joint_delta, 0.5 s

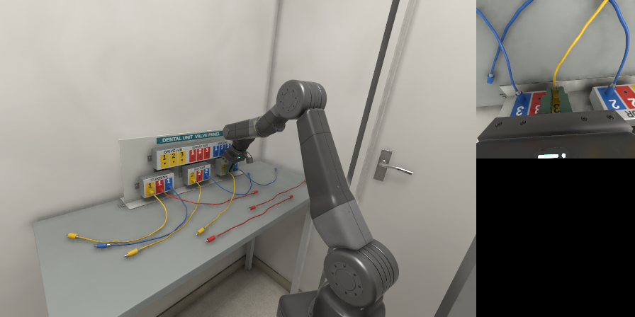R joints -21 42 66 6 48 -15, 701 194 911, 35 22 -91, -54 84 0, 11. Torso joints 345. Base. Camera -253 387 1298, 92 -23 -31, -22 -97 8

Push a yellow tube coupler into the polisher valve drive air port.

R499518476513477494489 B499500500
